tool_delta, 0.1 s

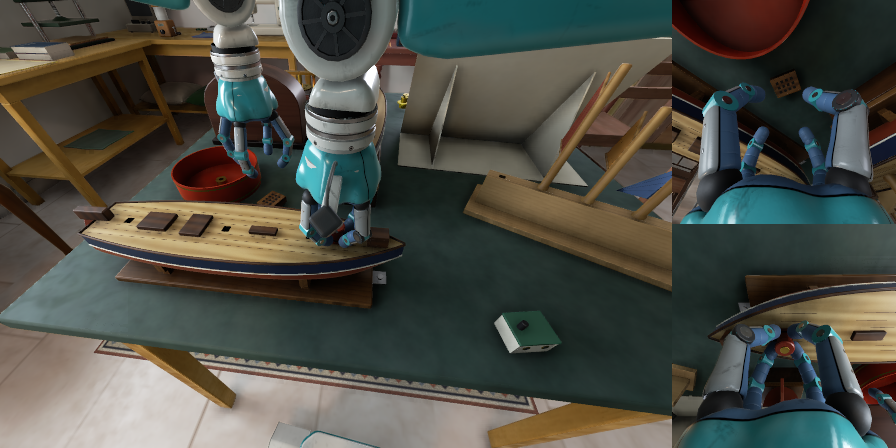R 2 225 219, -2 100 4, -62 -4 79, 16, tips 0 -14 123, 14 0 123, 0 15 123, -15 0 123. L -128 216 381, 0 100 0, 15 -1 99, 58, tips 0 35 123, 36 0 123, 0 -36 123, -36 0 123. Base. Head 12 44. Camera 319, 0 70 72, 100 0 0

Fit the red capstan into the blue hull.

R500500500500500500513t500492500i507500500m500506500r494500500 L500500500t500501500i500500500m500500500r500500500 B500500500
